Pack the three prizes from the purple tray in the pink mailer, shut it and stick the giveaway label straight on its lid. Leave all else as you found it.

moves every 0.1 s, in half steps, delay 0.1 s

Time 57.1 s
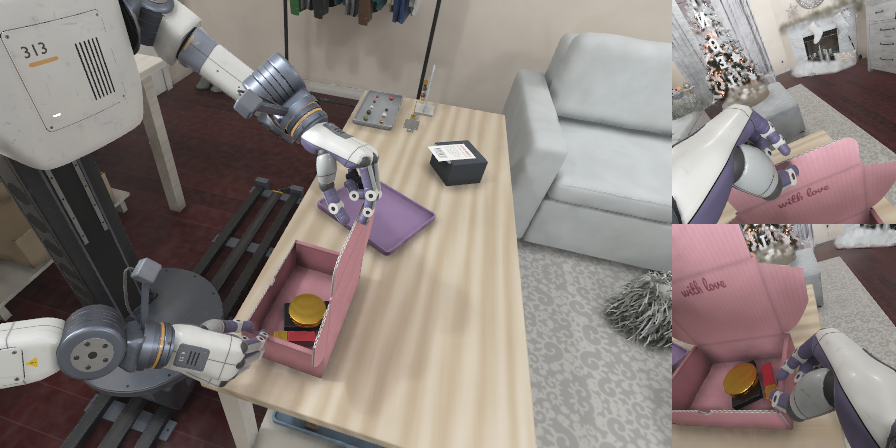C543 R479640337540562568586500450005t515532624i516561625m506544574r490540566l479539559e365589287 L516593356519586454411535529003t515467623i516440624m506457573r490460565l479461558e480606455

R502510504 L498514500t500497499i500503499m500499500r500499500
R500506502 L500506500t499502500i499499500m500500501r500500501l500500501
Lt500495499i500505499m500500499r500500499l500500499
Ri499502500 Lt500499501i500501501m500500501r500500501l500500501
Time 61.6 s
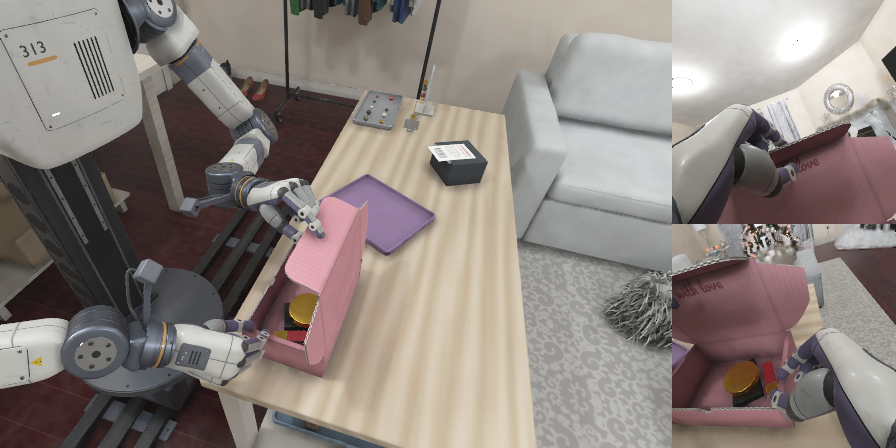C543 R479641338540561568586499450006t515532624i515562626m506544574r490540566l479539559e365591288 L500610361567541438457589513009t516467624i515430627m506456564r490459557l478460552e457630476

L512540497t499502501i500508498m500500506r500500504
Lt500502500i501509498m500500502r500500503l500500502
Ri499502501 L508516500t500501500i501511498m500500502
Li501512498m500500502l500500502
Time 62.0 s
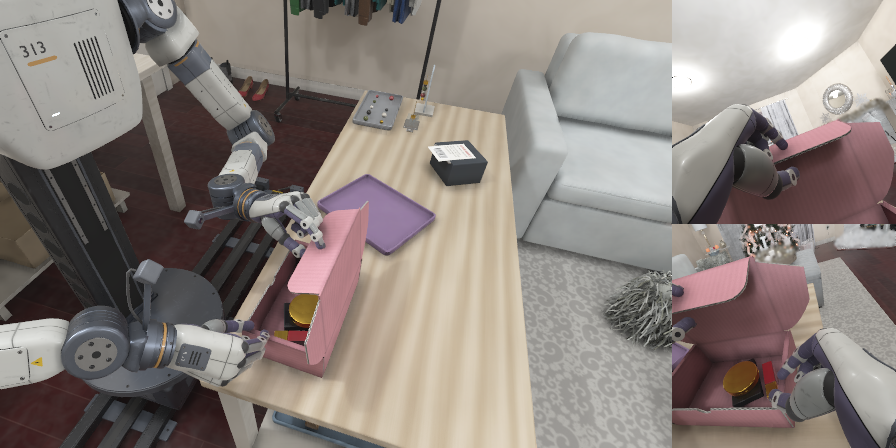C543 R480641338540561568586499450006t515532624i515562625m506544574r490540566l479539559e365591288 L501616361567541438458590513012t515470624i515429625m506457571r490460564l479461556e456631477

Li501513498m500500502l501500502
Li501513498m500500502
Li501513498m500500502
L504500500502498506500t500503500i501509498m500499502l500500501e508494500
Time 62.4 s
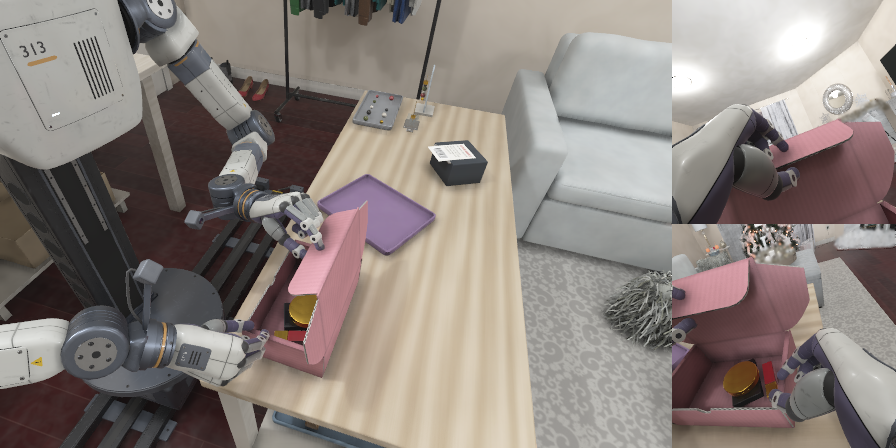C543 R480641338540561568586499450005t515532624i515562626m506544574r490540566l479539559e365591288 L501616361567541438458590513011t515470624i515433625m506457572r490460566l479461559e456631477

L498476502504498508500e514492497
Ri499502500 L498456502505498510500e520488493
L506446500505500512500i500503499
L508446498503500510500i500501500
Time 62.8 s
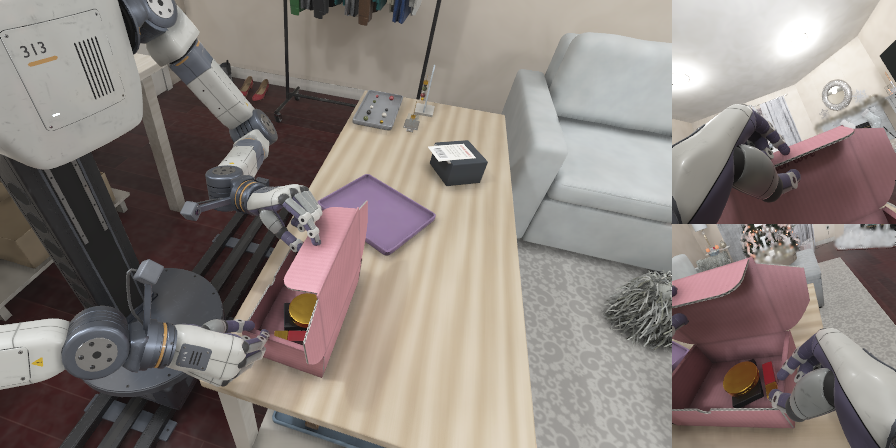C543 R480641338540561568586499450005t515532624i515561626m506544574r490540566l479539559e365591288 L500611362566544439454588515011t515473624i516439624m507456574r490460566l479461560e458630476

L502448500502500506500i499498500
R498498496t500494500i498510500 L486454505i499496501
R495480490i498511500 L469462510i499495501
R497462480i498511500 L470478528499502510500i499495501e501498516
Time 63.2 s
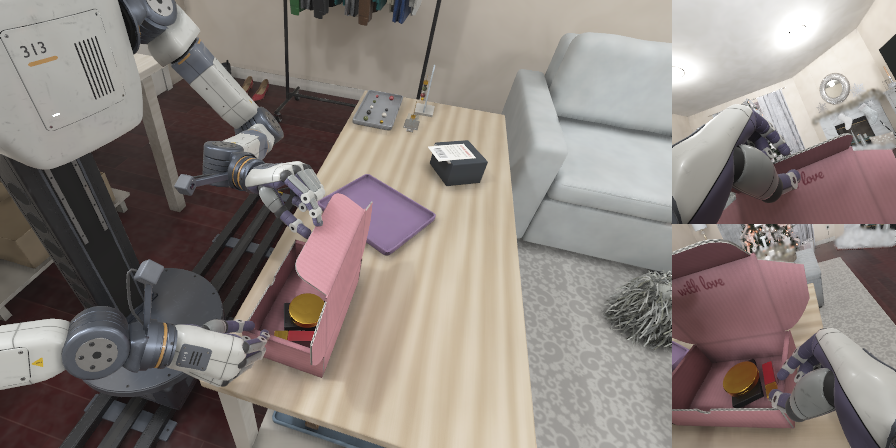C543 R480641338540561568586500450007t515531624i515562625m506544574r490540566l479539559e365590288 L500601362563548440450585516011t515473624i515438624m507456574r490460566l479461560e462627474

R500454470502498500500i500501500 L485500555495506524500i500497501e503492554
R504460466502494500500i501497500 L504514572494508532500e503486580
R508470463502492500500i501496500 L510518572494508532500e501480586
R510476461502492500500 L510518566494508530500
